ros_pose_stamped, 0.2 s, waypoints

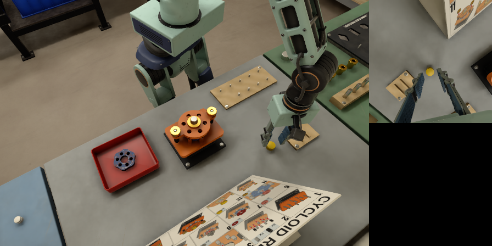R 516 -106 53, 0 -1 -100, -64 -77 0, 42. Base. Camera 566 -515 682, -39 36 -85, 73 69 -4
pose: {position: {x: 0.5158, y: -0.1062, z: 0.0525}, orientation: {x: 0.940, y: -0.341, z: 0.002, w: 0.003}}
gripper: {position: 0.0418}
base: {forward: 0.0000, left: 0.0000, turn_left: 0.000}

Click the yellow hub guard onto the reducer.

pose: {position: {x: 0.5170, y: -0.1057, z: 0.0289}, orientation: {x: 0.940, y: -0.341, z: 0.002, w: 0.003}}
base: {forward: -0.0004, left: 0.0001, turn_left: 0.000}
